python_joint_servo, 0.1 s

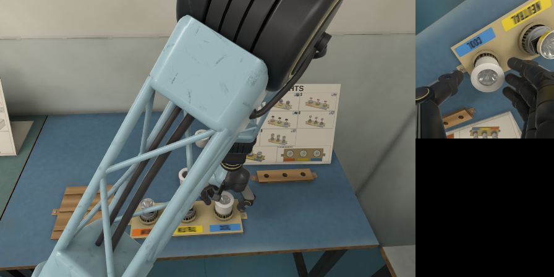R joints 59 35 26 126 -34 25 -64, 468 -307 89, 0 1 -100, 53 85 1, 73, tips 0 -49 176, 30 47 178, 0 47 178, -30 47 178. Torso joints 542. Base. Camera -16 -194 873, 69 -7 -72, -8 -100 2
arm.servo_j([1.031, 0.614, 0.447, 2.206, -0.601, 0.441, -1.111])
arm.gripper.move(0.073)
arm.move_thumb(0.000, -0.049, 0.176)
arm.move_index(0.030, 0.047, 0.178)
arm.move_middle(0.000, 0.047, 0.178)
arm.move_ring(-0.030, 0.047, 0.178)
torso.move(0.542)
base.move(0.000, 0.000, 0.000)

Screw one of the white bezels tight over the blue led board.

arm.servo_j([1.129, 0.654, 0.568, 2.196, -0.729, 0.498, -1.482])
arm.move_index(0.030, 0.046, 0.178)
arm.move_middle(0.000, 0.048, 0.178)
arm.move_ring(-0.030, 0.046, 0.178)
